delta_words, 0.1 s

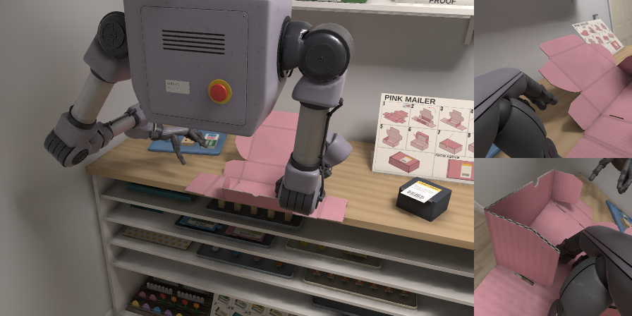R 200 718 1163, -3 100 2, -94 -3 35, 96, tips 15 -12 122, 26 106 124, 5 106 125, -16 106 122, -40 102 103. L -147 632 1327, 54 84 -7, -70 40 -59, 86, tips 15 4 125, 25 -95 127, 5 -98 125, -15 -98 121, -39 -99 105. Base. Camera 1593, 0 44 90, 100 -1 0

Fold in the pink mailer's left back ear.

R right 1 down 9 near 5 tipnear 1 tipright 1 close 8t501505501i500501500m500487502r500500500l500500500 L right 25 up 13 away 6 tipnear 7 ccw 15 tipright 6 close 6t500497500i500502498m500505500r500505500l501503501 B500500500
